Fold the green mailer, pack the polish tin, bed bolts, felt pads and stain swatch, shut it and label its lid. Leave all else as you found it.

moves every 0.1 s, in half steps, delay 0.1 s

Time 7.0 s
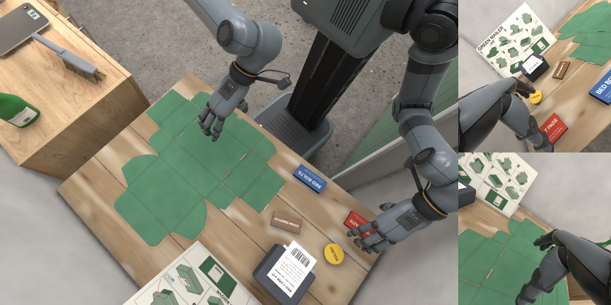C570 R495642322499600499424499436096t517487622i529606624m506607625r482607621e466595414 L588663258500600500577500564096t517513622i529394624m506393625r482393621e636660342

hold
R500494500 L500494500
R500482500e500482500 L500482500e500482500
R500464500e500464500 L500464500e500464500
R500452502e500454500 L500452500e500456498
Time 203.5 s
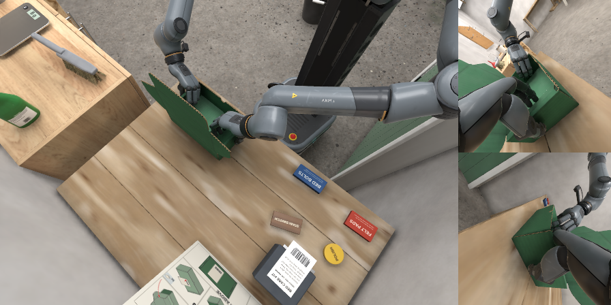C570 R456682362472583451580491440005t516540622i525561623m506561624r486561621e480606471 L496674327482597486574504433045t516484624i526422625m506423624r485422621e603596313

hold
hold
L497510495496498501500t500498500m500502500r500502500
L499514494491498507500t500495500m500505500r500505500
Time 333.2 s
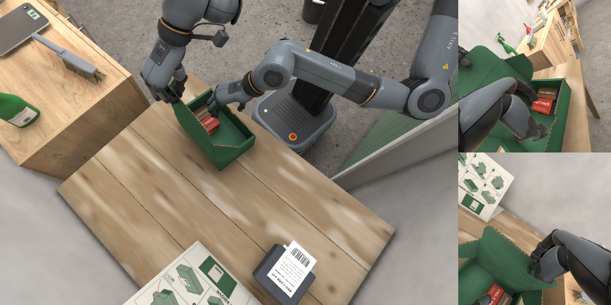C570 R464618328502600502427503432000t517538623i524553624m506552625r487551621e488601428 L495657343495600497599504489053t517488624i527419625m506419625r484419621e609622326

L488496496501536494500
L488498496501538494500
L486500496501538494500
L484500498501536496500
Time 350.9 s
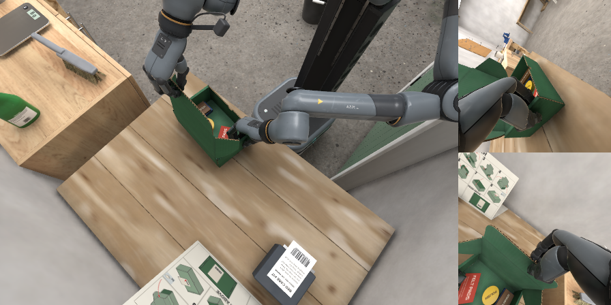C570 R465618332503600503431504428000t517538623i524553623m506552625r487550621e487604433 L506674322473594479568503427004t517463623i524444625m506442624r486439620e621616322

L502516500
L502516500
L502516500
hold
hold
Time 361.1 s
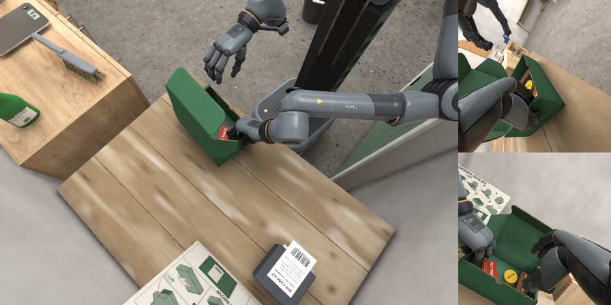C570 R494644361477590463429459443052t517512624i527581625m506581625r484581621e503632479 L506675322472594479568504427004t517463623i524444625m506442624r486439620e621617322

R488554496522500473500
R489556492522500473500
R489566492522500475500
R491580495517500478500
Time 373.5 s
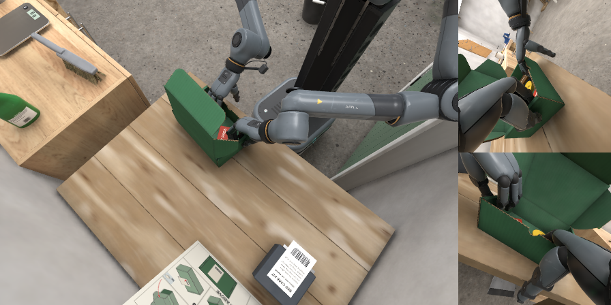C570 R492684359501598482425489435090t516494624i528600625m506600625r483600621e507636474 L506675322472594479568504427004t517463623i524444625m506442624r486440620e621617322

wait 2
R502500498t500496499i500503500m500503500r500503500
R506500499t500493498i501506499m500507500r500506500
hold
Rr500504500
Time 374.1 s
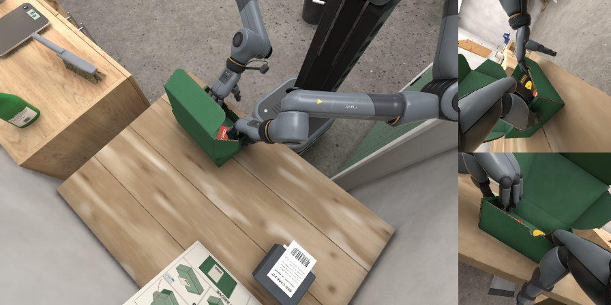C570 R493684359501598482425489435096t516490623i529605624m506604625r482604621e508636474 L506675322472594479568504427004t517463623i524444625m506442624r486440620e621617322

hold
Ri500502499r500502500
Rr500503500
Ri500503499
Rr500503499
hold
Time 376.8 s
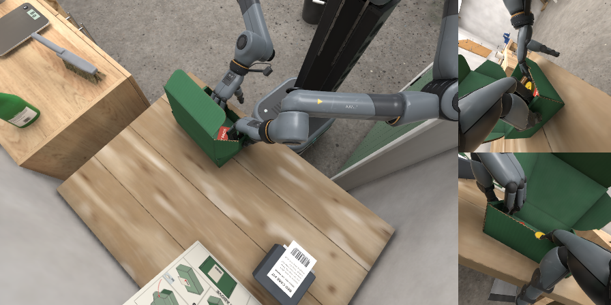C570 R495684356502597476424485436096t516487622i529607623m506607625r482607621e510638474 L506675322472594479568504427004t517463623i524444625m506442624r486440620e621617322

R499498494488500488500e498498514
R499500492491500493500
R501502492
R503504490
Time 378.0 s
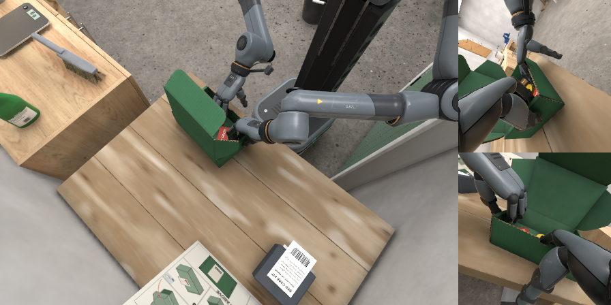C570 R498683352506595469424484437096t516487622i529605624m506607625r482607621e512639473 L506675322472594479568504427004t517463623i524444625m506442624r486440620e621617322

R504504488
Rr499508496
hold
hold
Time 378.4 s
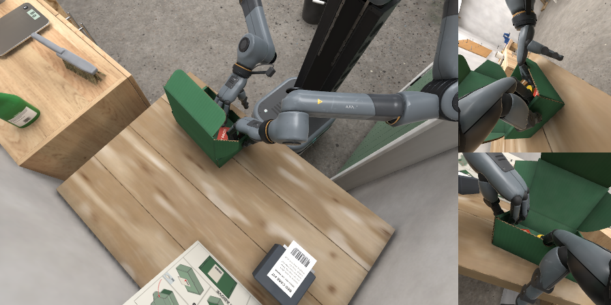C570 R499683351505595468424483437096t516487622i529605624m506607625r482608621e513639472 L506675322472594479568504427004t517463623i524444625m506442624r486440620e621617322

R499500496505500495500t500505502i499494501m500495500r500502500 L504514501t503486495i499510496m500504498
R498496498512500488500t500511502i499489501m500489500r500500501 L504512501t500499500i500501500m500501500r500501500
R498488498512500488500i499489501m500488500r500499501 L504512501t500501500i500499500m500499500r500499500
R500474498507498491500t500511501i499492499m500488500 L504510501t500501500i500498500m500498500r500498500
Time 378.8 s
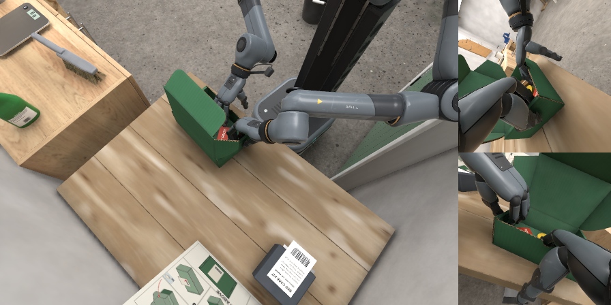C570 R499682351511596473423491437087t516494624i528596626m506599625r482608621e511639471 L506675322472594479568504427006t516465623i524443625m506442624r486440620e621617322

R498440498t500511500i499493499m500488500e475484492 Lt501501500i500498500m500497500r500497500
R496408497t500510500i499491499m500488500e469480492 Lt501502500i500498500m500497500r500496500
R489400505501494504500t500509500i499490500m500488500e464476495 Lt500508500i501490499m500491500r499491501
R484408510505486509500t500511500i499489500m500488500e460470500 Lt500513500i501485499m500488500r499489501
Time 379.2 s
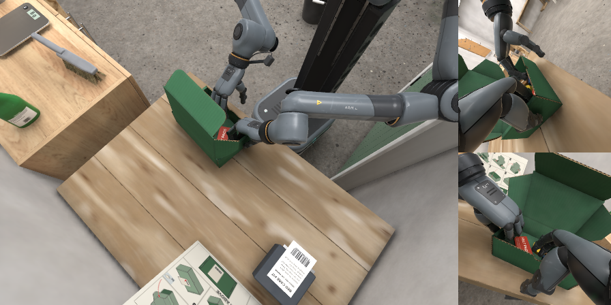C570 R498665351513596475424493435059t517508624i527584625m506583625r482607621e504635469 L506676322473594479568503427013t517467623i525439625m506437624r486435620e621617322

R477432519506478515500t500510500i499488500m500489500 Li501488499m500491500r499490501
R472456526507472519500t500509500i500495500m500495500 Li501495500r500495500
R469476530507468519500t500507500i500495500m500496500 Lr500499500
R469482532507468519500t501504499i500495499m500497499r500499500 Lr500502500
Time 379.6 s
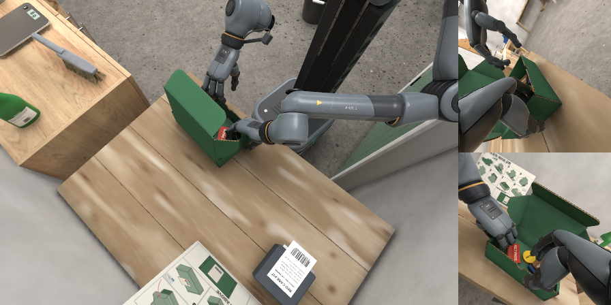C570 R493655355505598481437489423040t517517624i526574625m506574625r482607621e498629472 L506676322473594479568503427034t517478623i526427625m506428624r485426621e621617322

R469484530507470519500t500498500i500498500m500498500r500497500
R469486530507470521500t500502500r501492500 L502498500
R469486530505470521500t500508499i500496500m500498500r501488500 L505480505
R469486532505468519500t500501500i500501500m500501500r500499500 L511462510
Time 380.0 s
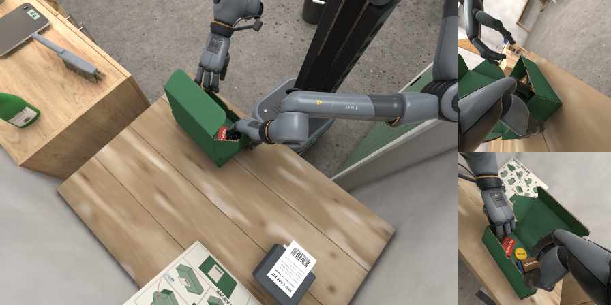C570 R486652362493599487459485410036t517520624i526572625m506572625r482602621e491621479 L507675322473594479568503427034t517479623i526428625m506428624r485428621e621617322

R471486532507468519500t500501500i500499500m500500499r500498500 L515452510
R471486530507470519500t500497500i500502500m500501500r502478501 L515452506
R471486530507470519500t500499500i500501500r502476501 L516452502498504502500
R469486530507470519500r502480500 L519456495495508503500
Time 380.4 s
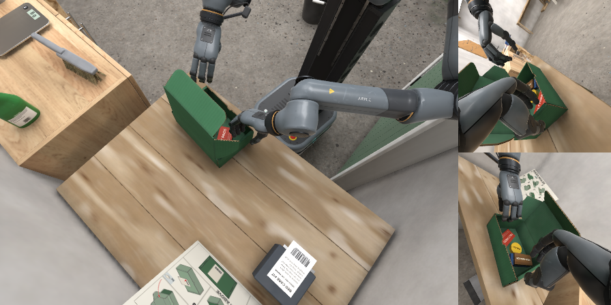C570 R478648370480597489487486402033t517522624i526571625m506572624r484582622e485607489 L510664324472594478567503426035t517479623i526428625m506428624r485428621e626612320

R470486528505468519500r501490499 L522460487495512505500
R472488526503468519500 L523464481495514507500
R473488522502468516500 L522468477493514507500
R473488518500468516500 L520472475493514507500
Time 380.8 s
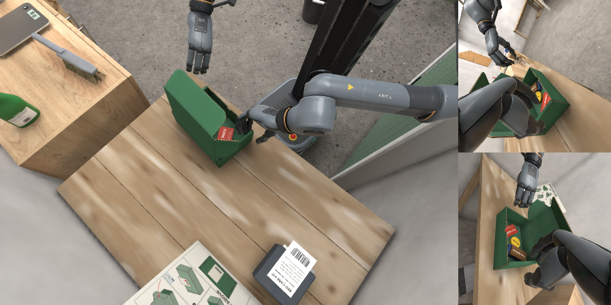C570 R472646375470594486509489401034t517521624i526572625m506572624r485572621e483599494 L514656321466591477561503421035t517479623i526428625m506428624r485428621e630608318

R472488514500466516500 L520474475493514507500
R472488512498466514500 L520474475493514507500
R474488510498466512500 L515476478493514507500
R474490510498464512500 L511478481495516507500
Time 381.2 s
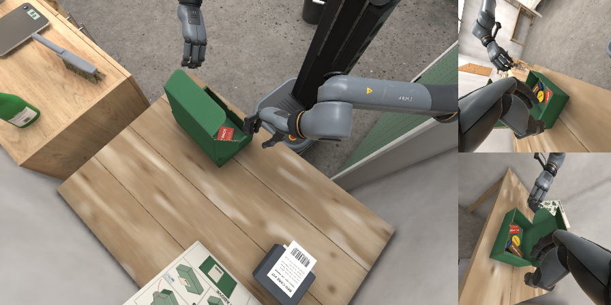C570 R466643378464590477535490407034t517521624i526572625m506572624r485572621e482588498 L518650315459588476552501415035t517479623i526428625m506428624r485428621e635604317

R472490510498464512500 L504480484495516509500
R473490508496466512500 L500482486495514509500
R475490507496466512500 L495484489495512509500
R477490505496464512500 L493484491495514509500
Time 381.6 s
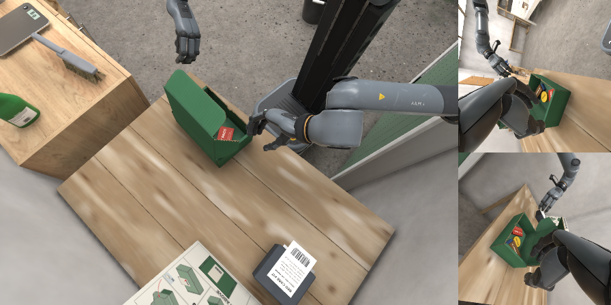C570 R460640379463586466559493419034t517521624i526572625m506572624r485572621e481578498 L519646312450584478542501409035t517479623i526428625m506428624r485428621e637602317

R480488501494462513500 L489486492495514509500
R482490497494464511500e494508487 L487486492495514509500
R483492493494464511500 L486486496495514509500
R484494488492464511500 L484488496495514509500
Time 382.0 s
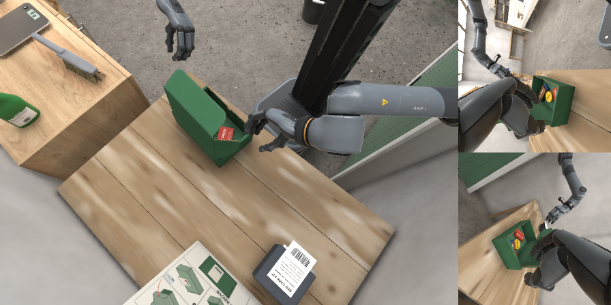C570 R456638379466582453579497438034t517521624i526572625m506572624r485572621e480578497 L516643310442579480532500405035t517479623i526428625m506428624r485428621e635603316

R488496482490466511500 L484488496494514511500
R493498477488466512500 L484488496494514511500
R498500471486466512500 L484488496497512510500
R501500466486468510500 L484490496497512510500
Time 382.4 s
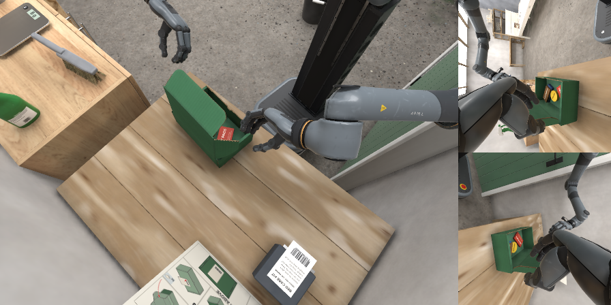C570 R454637374474575439592500462034t517521624i526572625m506572624r485572621e478584491 L512640310434573484522498402035t517479623i526428625m506428624r485428621e632604316

R500500470489474508500 L486492496497510508500
R501500478493482505500 L490494499497508506500
R501500490495492503500 L496496499
R502500498498498502500
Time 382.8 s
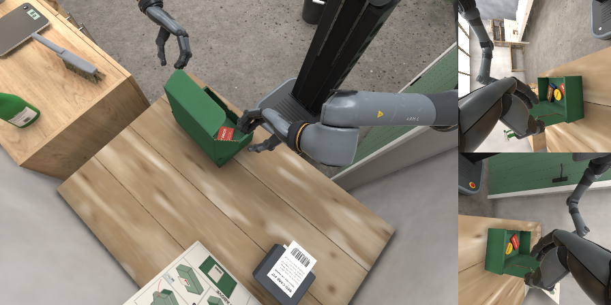C570 R455637368482569430598503478034t517521624i526572625m506572624r485572621e477590484 L509638309429569487515497401035t517479623i526428625m506428624r485428621e629606316

hold
R500500500
L500500500
Le494524511
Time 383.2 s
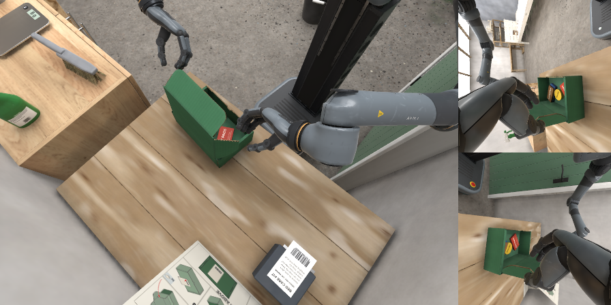C570 R455637368482568429598503478034t517521624i526572625m506572624r485572621e477590484 L509638309429569487515497401035t517479623i526428625m506428624r485428621e629606316

Le486552526
Le479564535
Le474564541
L500502500e467562544
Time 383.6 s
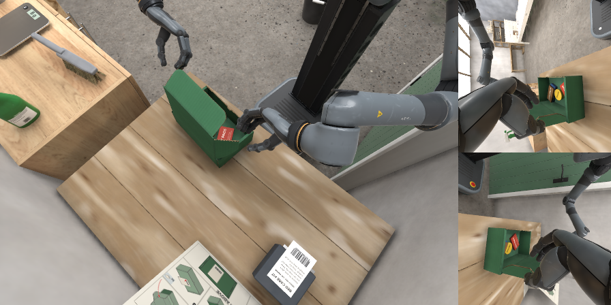C570 R455637368482568429598503478034t517521624i526572625m506572624r485572621e477590484 L509638309429569487515497401035t517479623i526428625m506428624r485428621e626614321

Le463558545
Le459554549
Le452548550
Le450542551
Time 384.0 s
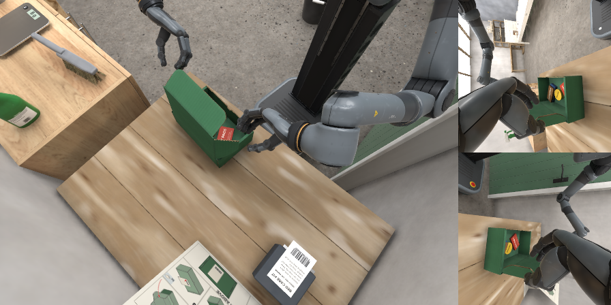C570 R455637368482568429598503478034t517521624i526572625m506572624r485572621e477590484 L509638309428569487515497401035t517479623i526428625m506428624r485428621e616630333

L502502502e458530542
Le479514521
L500500500
hold
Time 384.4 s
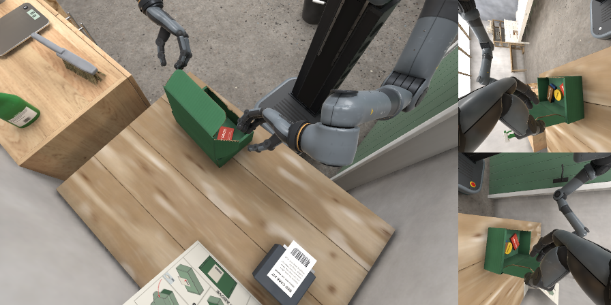C570 R454637368482568429598503478034t517521624i526572625m506572624r485572621e477590484 L509638309429569487515497401035t517479623i526428625m506428624r485428621e610634339

hold
hold
Re502512498
Re510538497
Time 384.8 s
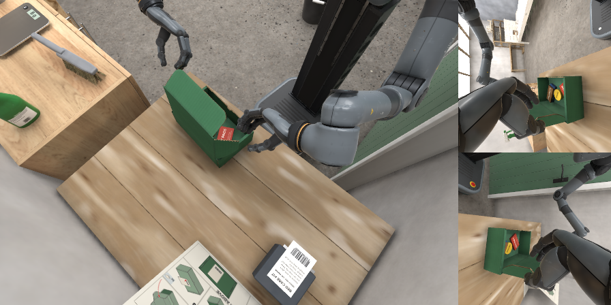C570 R455637368482568429598503478034t517521624i526572625m506572624r485572621e477590484 L509638309429569487515497401035t517479623i526428625m506428624r485428621e610634339

Re517560494
R502500500e522568489
Re525570483
Re529570478
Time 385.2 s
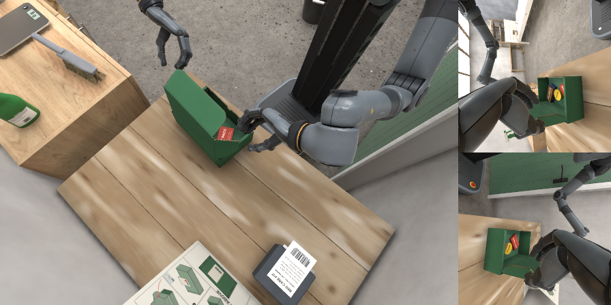C570 R455637368482568429598503478034t517521624i526572625m506572624r485572621e480601483 L509638309429569487515497401035t517479623i526428625m506428624r485428621e610634339

R500500498500500500500e533570470
Re536566463
Re538564457
Re539558453
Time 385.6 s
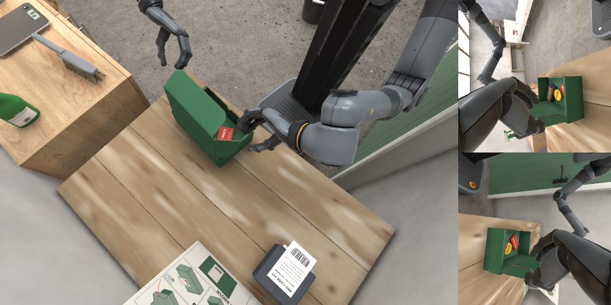C570 R455637368482568429598503478034t517521624i526572625m506572624r485572621e487616476 L509638309429569487515497401035t517479623i526428625m506428624r485428621e610634339

R500500500e529538464
Re512514484
hold
hold
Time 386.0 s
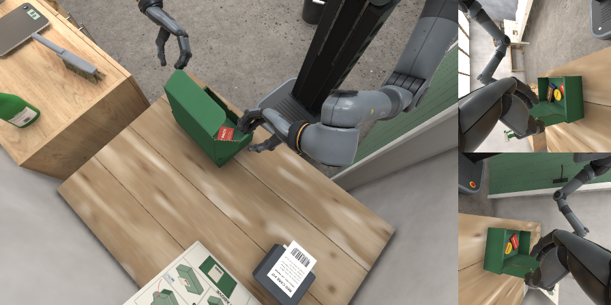C570 R454637368482568429598503478034t517521624i526572625m506572624r485572621e493625469 L509638309429569487515497401035t517479623i526428625m506428624r485428621e610633339

hold
R502512484500504502500 L486510498500498502500
R502524470500508502500 L474520496498496502500
R501528466498508500500 L468526495498496502500
R497530467 L468528495
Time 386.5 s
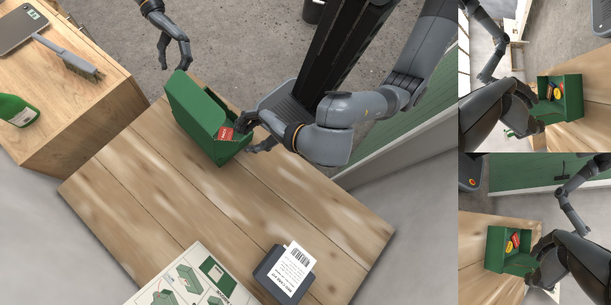C570 R455639365479568430597504475034t517521624i526572625m506572624r485572621e494625468 L507640309428568485517496401035t517479623i526428625m506428624r485428621e609634339

R492530469500502502500 L470526496500498502500
R492528471 L475524494
R496516483 L484516496
hold
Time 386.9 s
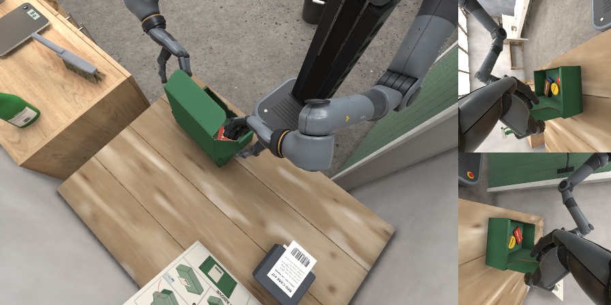C570 R453646358478568430596504473034t517521624i526572625m506572624r485572621e494626463 L500646308428567484518496402035t517479623i526428625m506428624r485428621e605633340

R500498500
L502498502
hold
hold
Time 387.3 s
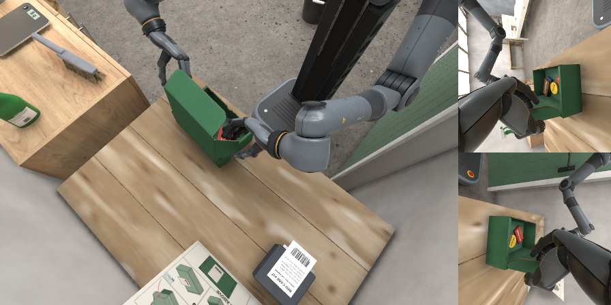C570 R453646357478568430596504473034t517521624i526572625m506572624r485572621e494626462 L499647308428567484518496402035t517479623i526428625m506428624r485428621e605633340

hold
R500498502
hold
hold
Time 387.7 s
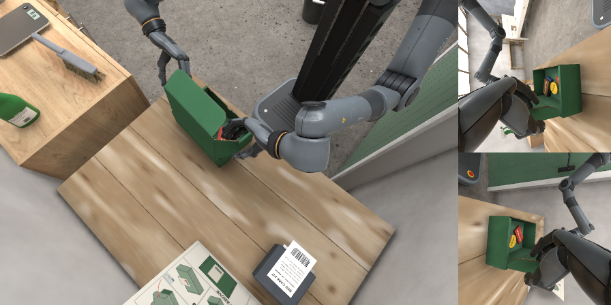C570 R453646357477568430596504473034t517521624i526572625m506572624r485572621e494626462 L499647307428567484518496402035t517479623i526428625m506428624r485428621e605633340

hold
Rt500502500i500497500m500498500r500496500 Lt500498500i500503500m500503500r500503500
Rt500504500i500495500m500495500r501494500 Lt500495500i500505500m500505500r500505500
Rt500505500 Lr500505500
Rt500505500i500495500m500495500r501494499 Lt500496500i500505500m500505500r500505500
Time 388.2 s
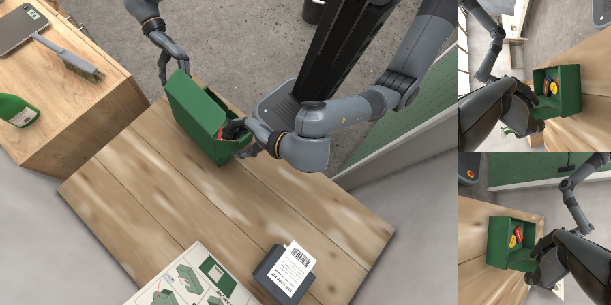C570 R453646357478568430596504473029t517524624i525569625m506569624r486568621e494626462 L499647307428567484518496402028t517476623i526431625m506431624r485431621e605633340

Rt500504500i500495500m500495500r501494499 Lt500496500i500505500m500505500r500505500
Rt500504500i500495500m500495500r501494500 Lt500496500i500505500m500505500r500505500
Rt500504500i500495500m500495500r500495500 Lt500496500i500505500m500505500r500505500
Rt500505500i500495500m500495500r500495500 Lt500496500i500505500m500505500r500505500
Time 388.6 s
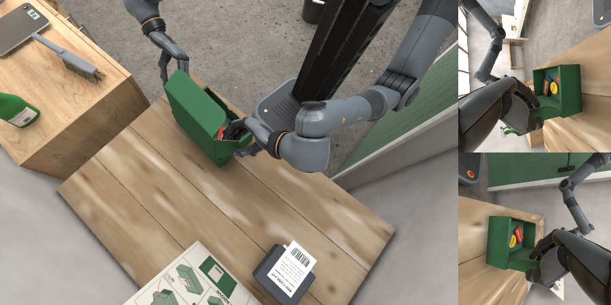C570 R453646357478568430596504473018t517528624i525563625m506563624r486561621e494626462 L499647307428567484518496402018t517471624i525437625m506437625r486437621e605633340

Rt500505500i500495500m500495500r500495500 Lt500496500i500505500m500505500r500505500
Rt500505500i499495500m500495500r500495500 Lt500496500i499505500m500505500r500505500
Rt500505500i499494500m500495500r500495500 Lt500496500i499505500m500505500r500505500
Rt500505500i499494500m500495500r500495500 Lt500496500i499506500m500505500r501506500
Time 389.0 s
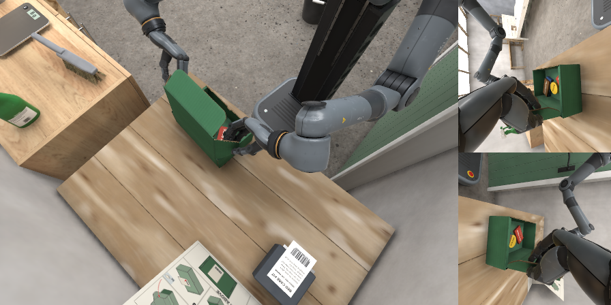C570 R453646357478568430596504473006t517534624i524557625m506557625r487556621e494626462 L499647307428567484518496402008t517467624i524443625m506443625r487443621e605633340

Rt500500499i500495500m500495500r500500499 Lt500496500i499505500m500505500
Rt501507498i500497498m500499499r500497499 Lt500499500i500501500m500501500r500502499
R500500500t501514495i500494497m500498498r500496498 Lt501492498i500504498m500501499r500503499
Rt502521492i499492495m500497497r500497499 Lt502485494i499507496m500503497r500504498
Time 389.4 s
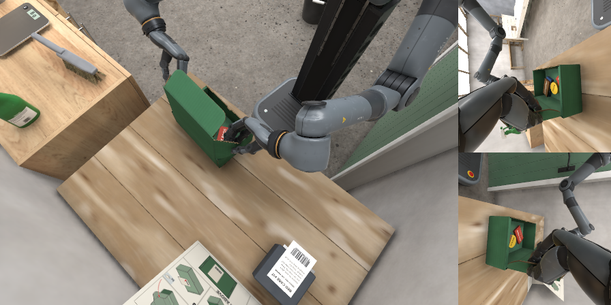C570 R453646357478568430596504473001t517535623i524552624m506554625r487555621e494626462 L499646308428567484518496402002t517465624i524447625m506446625r487445622e605633340

Rt502519493r500496498 Lt502481493i499509496m500505497
Ri499491496m500495498 Lr500505498
Ri499490496 Li499509496m500506497
hold
Lt502483494
R502500502500502498500 L500500500500498500500m500506498
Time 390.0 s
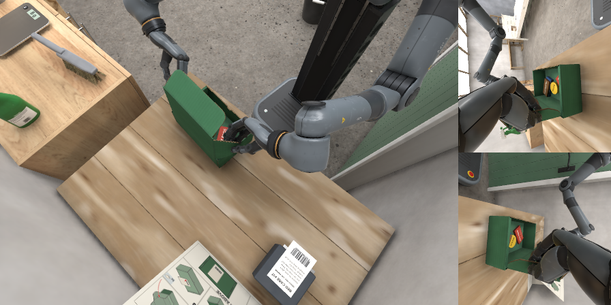C570 R453646357478568430596504473000t516538623i524552624m506554624r487555621e494626462 L499647308428567484518496402000t517463623i524449624m506447624r487446622e605633340

R508500499498512498500 L499500508502488502500
R514502498494522497500 L498502516503480505500
R519502497495526495500 L499504520505476505500
R519502495495526495500 L497504520505474505500
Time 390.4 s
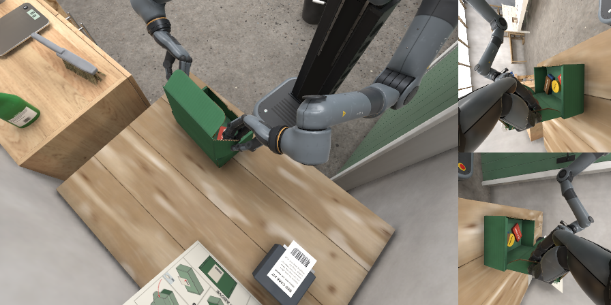C570 R455646357471567431593502463000t516538623i524552624m506554624r487555621e496628465 L499647309428566478527498404000t517463623i524449624m506447624r487446622e606635343

R519502493493526495500 L495504518505474507500
R519502493493526495500 L495504520505476509500
R519504493490526497500 L495504520505476509500
R520504491488526496500 L493506519507476511500
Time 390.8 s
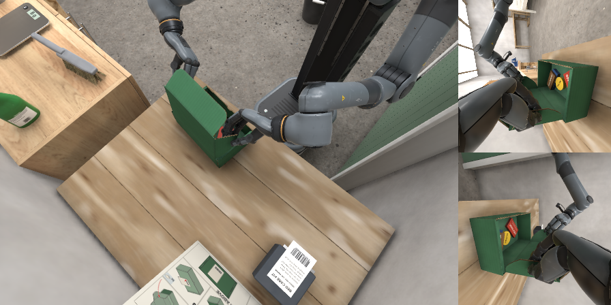C570 R459647356459564435583496444000t516538623i524552624m506554624r487554621e506635469 L498647314430563466547504412000t517463623i524449624m506447624r487446621e611642353

R520504491486524496500 L491506521504478513500e516518543
R520506489486520498500 L491506521504480515500e524514532
R516504490488516498500 L492506517504484513500e523508520
R511502493490512499500 L494504511503488508500e516506512
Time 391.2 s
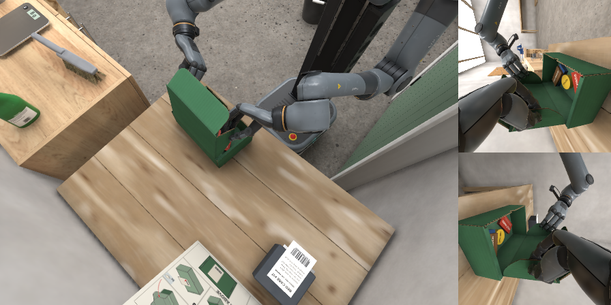C570 R462648354451559436574489433000t517538623i524552624m506553624r487554621e513640470 L497648317431559459558512419000t517462623i524448624m506447624r487447621e614644359

R507502495494506499500
R502500498498502500500 L497502504
hold
hold
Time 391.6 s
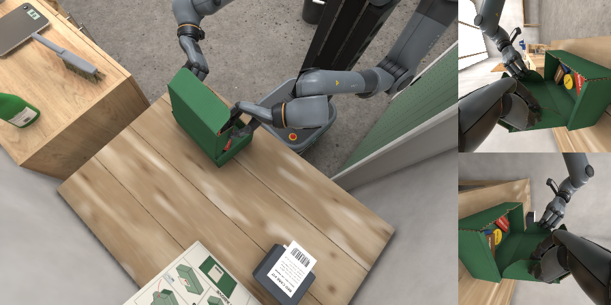C570 R463648353449558437570486430000t517538623i524552624m506553624r487554621e517642470 L496648318431557456561513422000t517462623i524448624m506448624r487447621e616645361

R507506505491498507500 L505508505495502509500
R513514510484498516500 L513516510487504518500
R514518514481498518500 L516520514485504522500
R512516514481496518500t503516494m500495497 L514520514485504522500
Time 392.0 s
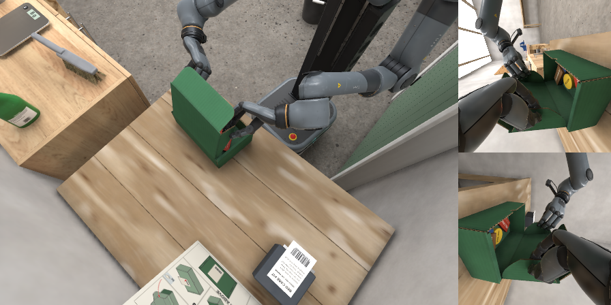C570 R465650355445549432572486432000t517538623i524552624m506553624r487554621e520643473 L497650319426549454558514420000t517462623i524448624m506448624r487447621e619646363

R510518514481496518500 L512522512485504520500t503483494i499510496m500505497
R510522512481496520500 L513526510483504520500
R512524512481496520500e521500525 L513526510483504520500
R510524514483496518500 L513528508483506520500
